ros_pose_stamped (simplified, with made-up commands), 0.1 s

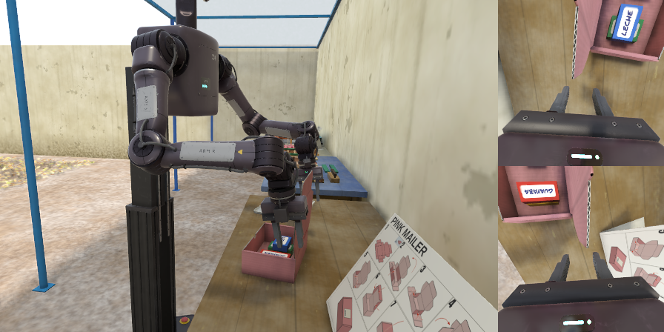R 479 -255 170, 18 10 -98, 98 -4 17, 45. L 489 175 167, 17 -11 -98, -98 -6 -17, 45. Base. Camera 587 -1016 520, -28 94 -19, 96 29 2
right_pose: {position: {x: 0.4786, y: -0.2547, z: 0.1702}, orientation: {x: 0.716, y: 0.691, z: 0.098, w: 0.027}}
right_gripper: {position: 0.0447}
left_pose: {position: {x: 0.4894, y: 0.1747, z: 0.1672}, orientation: {x: -0.720, y: 0.687, z: -0.099, w: 0.021}}
left_gripper: {position: 0.0447}
base: {forward: 0.0000, left: 0.0000, turn_left: 0.000}

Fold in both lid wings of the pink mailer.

right_pose: {position: {x: 0.4787, y: -0.2546, z: 0.1701}, orientation: {x: 0.716, y: 0.691, z: 0.097, w: 0.027}}
left_pose: {position: {x: 0.4963, y: 0.1714, z: 0.1703}, orientation: {x: -0.686, y: 0.721, z: -0.101, w: 0.022}}
